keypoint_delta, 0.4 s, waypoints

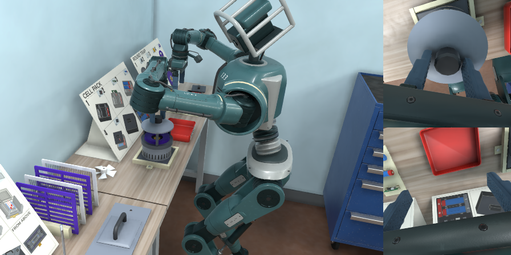R -16 581 1491, 0 100 0, -20 0 -98, 110. L -86 629 1259, 1 100 -1, 65 0 76, 45. Base. Camera 807, 3 47 88, 100 -7 0

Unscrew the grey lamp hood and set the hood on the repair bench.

R500500500 L501500500474500470526500531 B500500500
